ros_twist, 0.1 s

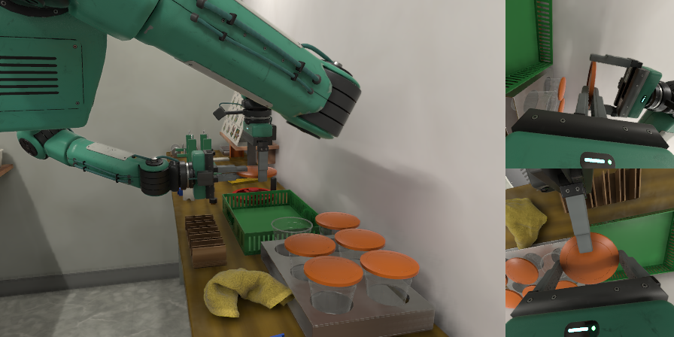R 540 153 212, 1 1 -100, 29 96 1, 102. L 504 163 210, 95 -30 1, -1 -1 100, 6. Base. Camera 45 -685 452, 49 84 -23, 87 -50 0

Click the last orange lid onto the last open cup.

right_twist: {linear: {x: 0.000, y: 0.000, z: 0.000}, angular: {x: 0.00, y: 0.00, z: 0.00}}
right_gripper: {position: 0.092}
left_twist: {linear: {x: 0.001, y: -0.002, z: 0.005}, angular: {x: 0.00, y: 0.01, z: 0.03}}
left_gripper: {position: 0.026}
cmd_vel: {linear: {x: 0.000, y: 0.000}, angular: {z: 0.00}}
